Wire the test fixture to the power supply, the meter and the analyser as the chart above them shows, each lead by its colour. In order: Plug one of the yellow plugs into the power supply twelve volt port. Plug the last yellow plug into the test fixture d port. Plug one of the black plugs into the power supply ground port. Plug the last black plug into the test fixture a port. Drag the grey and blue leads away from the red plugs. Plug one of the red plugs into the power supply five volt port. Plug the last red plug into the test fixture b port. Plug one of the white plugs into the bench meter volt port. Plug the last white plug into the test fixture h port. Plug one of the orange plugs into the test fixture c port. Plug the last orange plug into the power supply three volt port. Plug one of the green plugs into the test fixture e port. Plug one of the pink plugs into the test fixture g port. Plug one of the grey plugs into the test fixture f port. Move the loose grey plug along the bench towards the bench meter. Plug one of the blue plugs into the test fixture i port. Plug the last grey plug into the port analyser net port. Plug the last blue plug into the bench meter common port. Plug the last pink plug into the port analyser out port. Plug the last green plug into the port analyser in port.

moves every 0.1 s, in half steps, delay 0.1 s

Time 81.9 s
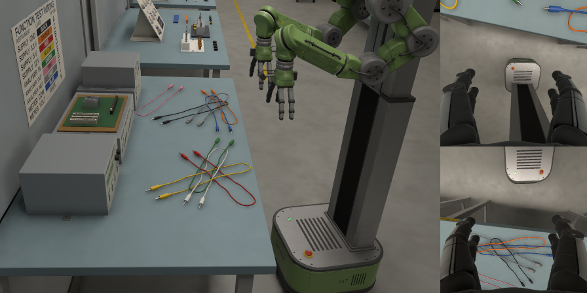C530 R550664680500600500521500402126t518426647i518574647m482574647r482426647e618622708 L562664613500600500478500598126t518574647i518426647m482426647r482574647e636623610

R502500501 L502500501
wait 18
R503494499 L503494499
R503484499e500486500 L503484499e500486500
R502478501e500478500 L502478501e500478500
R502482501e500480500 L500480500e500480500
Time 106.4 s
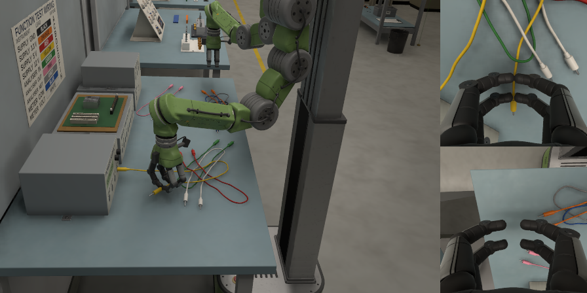C530 R499674747500600500506500400020t518482631i518518630m482518630r482482630e537619680 L470691520500600500575500433000t518508631i518493631m482492631r482509631e537642556

L501478505500502500500
L500458516500504500500
L494442543500512500500
L488436574499522502500
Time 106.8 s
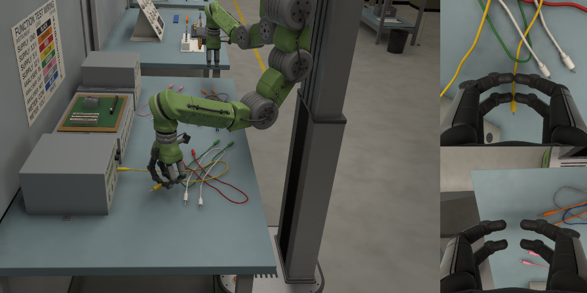C530 R499674747500600500506500400020t518482631i518518630m482518630r482482630e537619680 L470686522500600500573500432000t518508631i518493631m482492631r482509631e537641557

L483448598499530502500
L481468614499532502500
L480486620499534502500
L480496620499536502500
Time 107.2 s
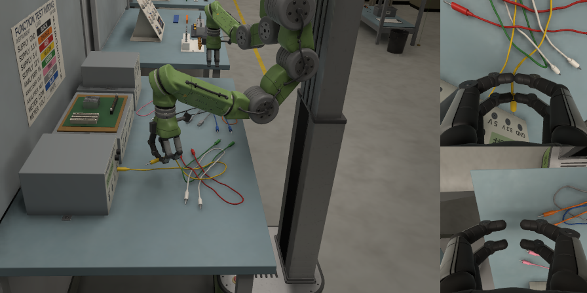C530 R499674747500600500506500400020t518482631i518518630m482518630r482482630e537619680 L466677543499600498557499418000t518508631i518493631m482492631r482509631e538639561

L478498619502536501500
L478500619502536501500
L478502619501536503500
L479506617501536503500
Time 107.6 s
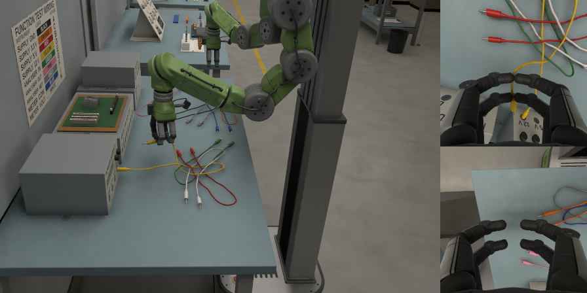C530 R499674747500600500506500400020t518482631i518518630m482518630r482482630e537619680 L461676568497600497534498406000t518508631i518493631m482492631r482509631e535639566

L478516614502534504500
L479532605502530504500
L472546585502526504500
L462552561503520502500
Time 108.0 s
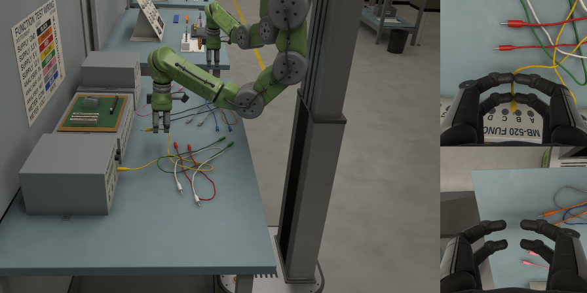C530 R499674747500600500506500400020t518482631i518518630m482518630r482482630e537619680 L456681591495600498511498401000t518508631i518493632m482492631r482509631e530640571

L456542532
L457528510502504501500
L473514498
hold
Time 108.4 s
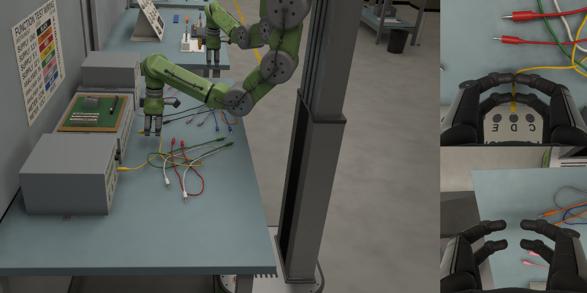C530 R499675747500600500506500400020t518482631i518518630m482518630r482482630e537619680 L448689597495600499504499400000t518508631i518493632m482492631r482509631e523640574

hold
hold
hold
hold
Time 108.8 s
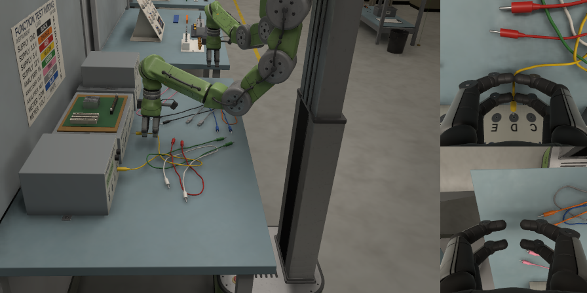C530 R499674747500600500506500400020t518482631i518518630m482518630r482482630e537619680 L447689597495600499504499400000t518508631i518493632m482492631r482509631e523640574

hold
L490502497501500503500
L482504495
L480506495
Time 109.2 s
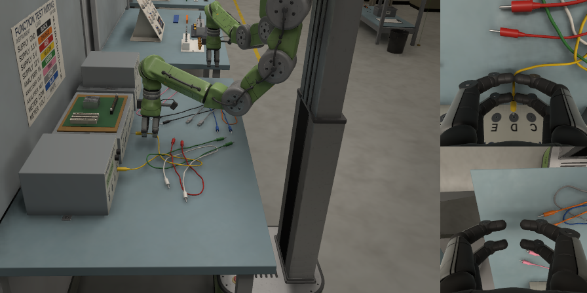C530 R499675747500600500506500400020t518482631i518518630m482518630r482482630e537619680 L446690597494600499504499400000t518508631i518493632m482492631r482509631e522640574

L481506496
L485502498
L489498499
hold
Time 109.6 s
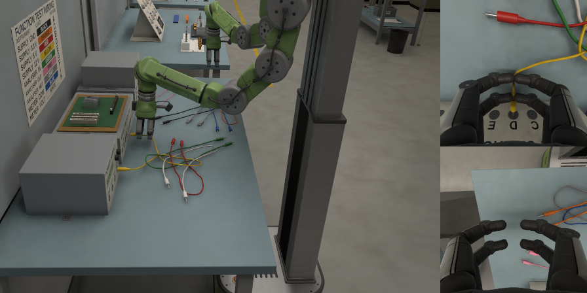C530 R499674747500600500506500400020t518482631i518518630m482518630r482482630e537619680 L442691597494600499504500400000t518508631i518493632m482492631r482509631e519639575

L498496496
hold
hold
hold
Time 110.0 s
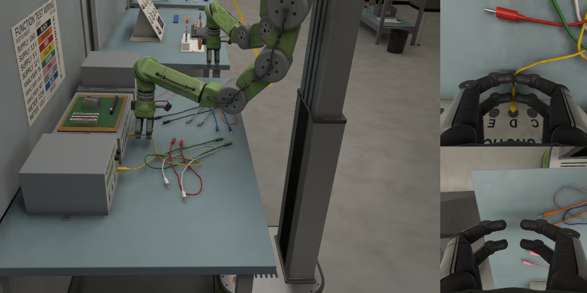C530 R499674747500600500506500400020t518482631i518518630m482518630r482482630e537619680 L442691597494600499504500400000t518508631i518493632m482492631r482509631e519639574

hold
hold
L492496498
L483496497499500497500
L479496497
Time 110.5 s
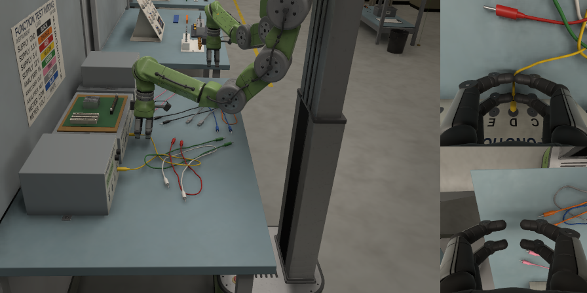C530 R500674747500600500506500400020t518482631i518518630m482518630r482482630e537619680 L440691596495600499504499400000t518508631i518493632m482492631r482509631e517638575

L477494496501500498500
L481494496
hold
L492496498
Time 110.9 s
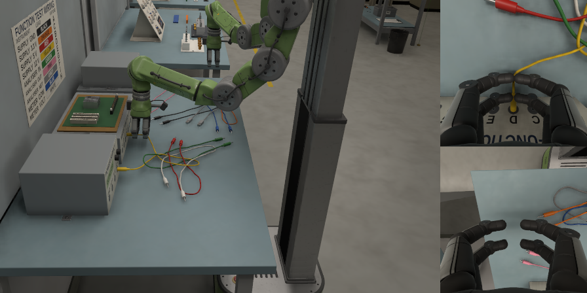C530 R500674747500600500506500400020t518482631i518518630m482518630r482482630e537619680 L439691596496600500504500400000t518508631i518493632m482492631r482509631e515637575

L497496498
hold
hold
L497496498
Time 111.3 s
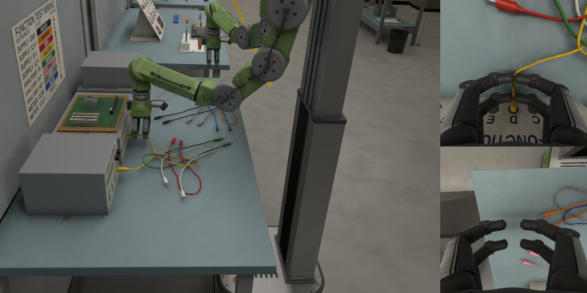C530 R499674747500600500506500400020t518482631i518518630m482518630r482482630e537619680 L439691596496600500504500400000t518508631i518493632m482492631r482509631e515637575

hold
Lm500505497r500495497
L499496497t500499498i500502497m500502498r500498498
L504494498t500506499i500495498m500495499r500504499
L510482499t500510500i500489499m500491500r500509500
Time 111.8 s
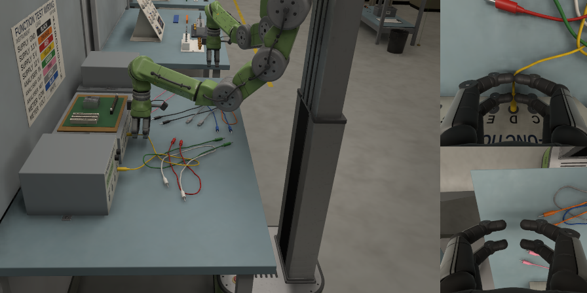C530 R499674747500600500506500400020t518482631i518518630m482518630r482482630e537619680 L439690596496600500504500400000t518508631i518493631m482491631r482509631e515637575

L522468501499500497500t500510500i500489500m500491500r500509500
L553462505500498496500
L577464514500494493500t500502500
L578468549501480494500
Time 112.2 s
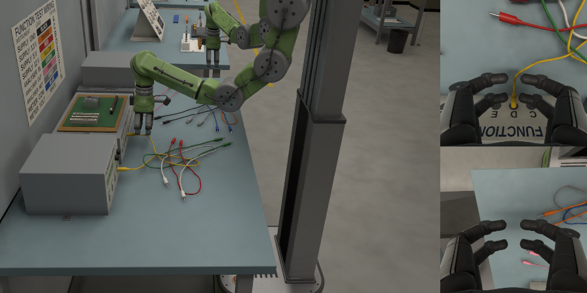C530 R499675747500600500506500400020t518482631i518518630m482518630r482482630e537619680 L444685597497600500504500400019t518518630i518483630m482483630r482517630e518637575

L560474585500466496500
L541482609499454497500
L530492621499448497500
L526502623501446498500
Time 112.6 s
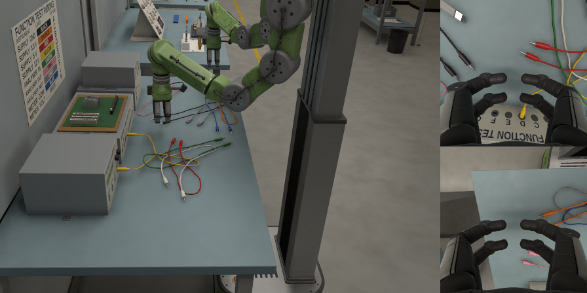C530 R500674747500600500506500400020t518482631i518518630m482518630r482482630e537619680 L457680615499600499530499405021t518518631i518482630m482482630r482518630e522637582

L526512619503448499500
L523528608502452501500
L521542593502458501500
L515548559502474501500
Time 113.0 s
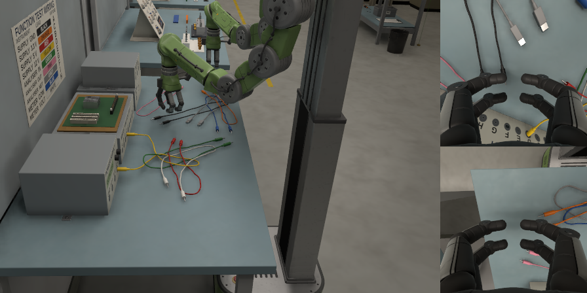C530 R499675747500600500506500400020t518482631i518518630m482518630r482482630e537619680 L462684639500600498562498422021t518518631i518482630m482482630r482518630e520636593

L508544526504488500500
L502526504
L501510498
hold
